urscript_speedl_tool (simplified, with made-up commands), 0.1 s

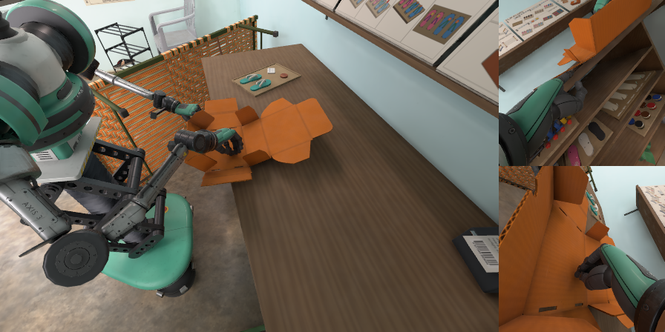R -85 551 552, 41 91 6, 20 -16 97, 0, tips 12 49 121, 21 45 123, 3 50 125, -12 51 122, -28 53 109. L -244 635 807, 52 84 -16, -80 54 25, 0, tips 39 -84 86, 27 -143 98, 5 -40 64, -10 -37 59, -21 -38 54. Base. Camera 1369, -3 75 66, 100 4 0

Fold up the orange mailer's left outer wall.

right: speedl(in_tool([0.000, 0.000, 0.000, 0.00, 0.00, 0.00]), a=5)
right: rq_move(255)
right: set_thumb([0.000, 0.000, 0.000])
right: set_index([0.000, 0.000, 0.000])
right: set_middle([0.000, 0.000, 0.000])
right: set_ring([0.000, 0.000, 0.000])
right: set_little([0.000, 0.000, 0.000])
left: speedl(in_tool([-0.007, -0.071, -0.068, -0.26, 0.10, 0.21]), a=5)
left: rq_move(255)
left: set_thumb([0.000, 0.000, 0.000])
left: set_index([-0.005, -0.025, -0.038])
left: set_middle([0.000, 0.000, 0.000])
left: set_ring([0.000, 0.000, 0.000])
left: set_little([0.000, 0.000, 0.000])
set_base([0.000, 0.000, 0.00])
